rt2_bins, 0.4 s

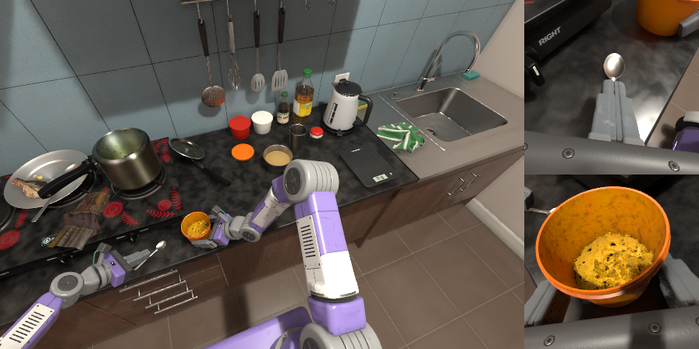R 506 25 844, 48 71 -52, 83 -56 0, 86. L 487 220 847, 41 -73 -55, -87 -49 0, 0. Camera 42 -27 1663, 60 -23 -77, -36 -93 0

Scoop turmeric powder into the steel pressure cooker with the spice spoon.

0 128 128 128 128 128 128 47 118 142 121 132 132 136 167
